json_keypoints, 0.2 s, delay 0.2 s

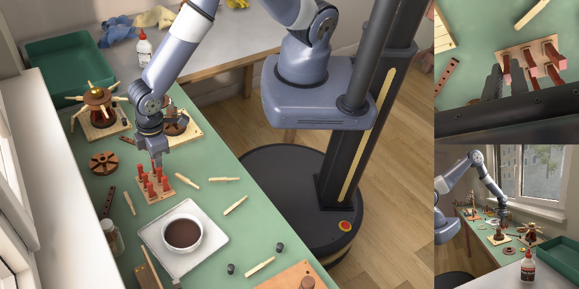R 474 279 54, 0 0 -100, -50 87 0, 15. Base. Camera 302 968 833, 1 -70 -72, -100 -2 1
{"arm": {"points": [474.6, 278.8, 174.5, 482.9, 263.7, 54.4, 465.5, 293.9, 54.5]}, "base": [0.0, 0.0, 0.000]}

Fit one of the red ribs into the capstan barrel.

{"arm": {"points": [474.7, 278.5, 176.5, 479.3, 269.6, 56.5, 469.1, 287.3, 56.5]}, "base": [0.0, 0.1, 0.000]}
